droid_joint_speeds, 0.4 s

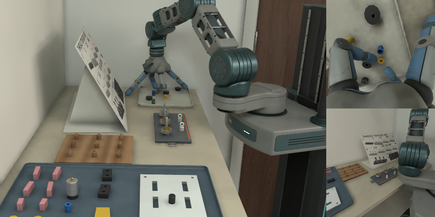R joints -16 94 43 79 5 58 8, 296 -413 5, -5 0 -100, -1 -100 0, 31, tips 0 -25 127, 124 0 138, 0 25 128, -124 0 138. Torso joints 549. Base. Camera 872 1170 504, -34 -89 -32, -94 34 4

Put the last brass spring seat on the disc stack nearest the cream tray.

[0.00, -0.01, 0.05, 0.01, -0.01, -0.05, 0.01, 0.81, 0.000, 0.000, 0.000, 0.004, 0.000, -0.003, 0.000, 0.000, 0.000, 0.000, 0.000, 0.000, 0.000, 0.000, 0.000, 0.000]
